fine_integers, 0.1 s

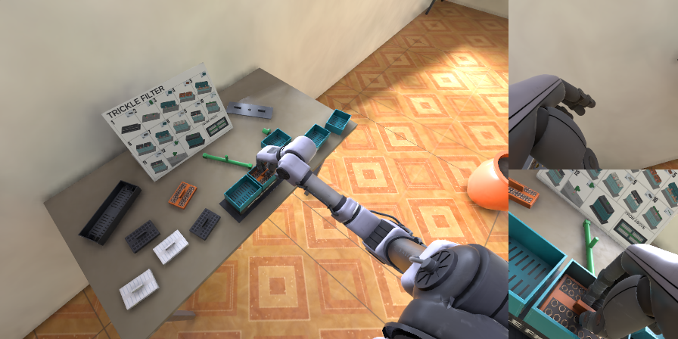R 497 -406 852, 1 3 -100, 100 6 1, 5, tips 15 37 124, 21 57 126, 5 56 125, -12 43 56, -28 40 51. L 502 409 1070, 29 21 -93, -91 -25 -34, 96, tips 15 12 123, 26 -105 124, 5 -106 125, -16 -106 122, -40 -102 103. Base. Head -46 57. Camera 208 -50 1577, 38 -39 -84, -72 -70 0
49661,-40609,85245,-21445,-22753,-525,472,1513,3684,12432,2128,5688,12591,500,5625,12525,-1177,4274,5553,-2779,4033,5054,50165,40850,107007,-22379,16611,-1528,9600,1504,1198,12309,2592,-10544,12443,500,-10620,12530,-1612,-10633,12168,-3972,-10202,10318,0,0,0,-8008,10004

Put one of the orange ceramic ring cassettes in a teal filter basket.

49663,-40612,85636,-21451,-22764,-534,1448,1514,3091,12434,2178,6291,12540,500,6227,12524,-1177,4174,5853,-2768,3987,5251,50175,40875,107012,-22378,16610,-1531,9600,1501,1195,12309,2592,-10540,12445,500,-10617,12531,-1612,-10633,12168,-3972,-10201,10319,1,-5,-1,-8002,10005
